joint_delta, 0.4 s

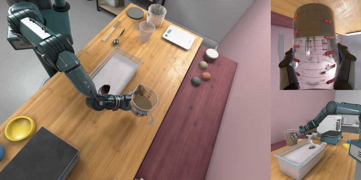R joints -12 -19 69 63 -93 -50 -33, 561 454 992, 0 89 -46, -100 0 0, 102, tips 0 -59 123, 10 55 123, -10 59 124. Torso joints 756. Camera 821 257 1674, -42 24 -87, 26 96 14

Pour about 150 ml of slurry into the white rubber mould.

R620344300742663590349485t500538503i500463499m500473505
